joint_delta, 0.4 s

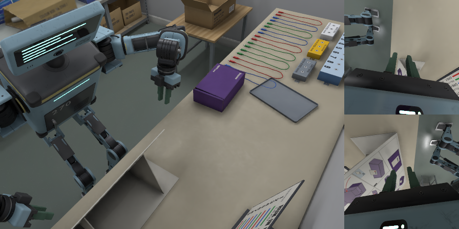R joints 110 70 -58 100 111 -90 -70, 504 -348 150, 9 47 -88, -97 -16 -19, 30. L joints 126 52 -68 109 107 -100 -28, 477 217 185, 1 -24 -97, 100 2 0, 25. Torso joints 313. Base. Camera 1062 -320 913, -50 49 -72, 75 66 -7

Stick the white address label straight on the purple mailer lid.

R477473517285469604230500 L500500500499500499499500 B500500500
